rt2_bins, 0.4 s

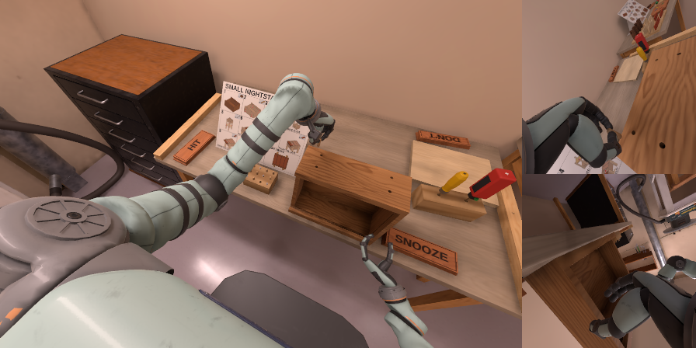R 428 -174 820, 96 2 28, -2 100 2, 42, tips 13 12 105, 17 67 106, 3 67 106. L 546 89 1022, 2 -4 -100, -87 49 -4, 0, tips 14 -29 90, 16 -46 92, 5 -37 59. Base. Head 27 50. Camera 89 34 1439, 53 29 -80, 45 -89 -3

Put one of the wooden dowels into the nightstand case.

0 128 128 128 128 128 128 121 128 128 128 128 128 128 128 128 128 131 117 109 128 128 128 255 128 128 128 128 128 128 128 128 128 128 128 128 128 128
